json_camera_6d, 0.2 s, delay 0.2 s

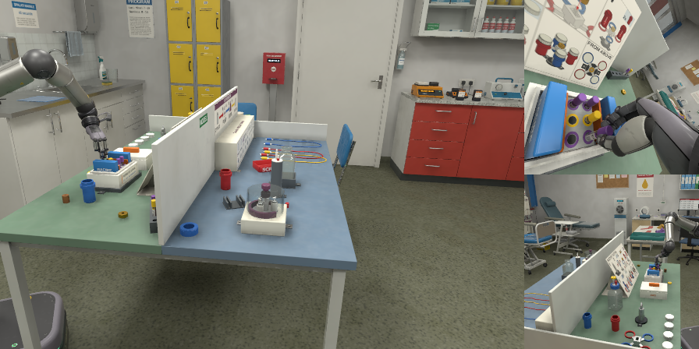R -619 -77 1426, -2 94 34, 64 27 -72, 9, tips 12 26 104, 20 47 105, 5 47 106, -9 36 47. Base. Camera 560, 3 -94 -34
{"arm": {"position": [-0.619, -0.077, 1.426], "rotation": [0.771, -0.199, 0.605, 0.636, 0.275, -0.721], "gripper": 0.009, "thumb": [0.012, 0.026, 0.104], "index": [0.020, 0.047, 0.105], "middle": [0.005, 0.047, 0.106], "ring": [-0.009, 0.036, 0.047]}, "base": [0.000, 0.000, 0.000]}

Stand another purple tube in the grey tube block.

{"arm": {"position": [-0.619, -0.066, 1.430], "rotation": [0.771, -0.199, 0.605, 0.636, 0.275, -0.721], "gripper": 0.000, "thumb": [0.012, 0.037, 0.101], "index": [0.019, 0.041, 0.103], "middle": [0.005, 0.041, 0.103], "ring": [-0.009, 0.036, 0.047]}, "base": [0.000, 0.000, 0.000]}
